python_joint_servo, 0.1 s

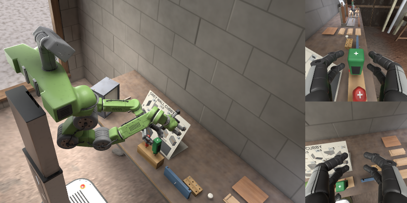R joints 30 -35 96 64 44 -98 103, 551 -401 1187, 69 -12 -71, -17 -99 0, 37, tips 18 -27 147, 18 26 147, -18 27 147, -18 -26 147. L joints -32 9 51 25 81 -70 29, 492 -291 1015, -2 -89 -45, -100 2 0, 59, tips 19 38 147, 18 -38 147, -18 -38 147, -18 38 147. Torso joints 827. Base. Camera -327 -1027 2340, 53 52 -67, 75 -66 8
right.servo_j([0.525, -0.608, 1.670, 1.111, 0.769, -1.711, 1.801])
right.gripper.move(0.037)
right.move_thumb(0.018, -0.027, 0.147)
right.move_index(0.018, 0.026, 0.147)
right.move_middle(-0.018, 0.027, 0.147)
right.move_ring(-0.018, -0.026, 0.147)
left.servo_j([-0.566, 0.162, 0.887, 0.430, 1.418, -1.228, 0.514])
left.gripper.move(0.059)
left.move_thumb(0.019, 0.038, 0.147)
left.move_index(0.018, -0.038, 0.147)
left.move_middle(-0.018, -0.038, 0.147)
left.move_ring(-0.018, 0.038, 0.147)
torso.move(0.827)
base.move(0.000, 0.000, 0.000)

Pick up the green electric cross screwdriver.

right.servo_j([0.525, -0.609, 1.671, 1.111, 0.770, -1.712, 1.801])
right.gripper.move(0.038)
right.move_ring(-0.018, -0.027, 0.147)
left.servo_j([-0.594, 0.222, 0.815, 0.404, 1.413, -1.172, 0.473])
left.gripper.move(0.060)
left.move_thumb(0.019, 0.037, 0.147)
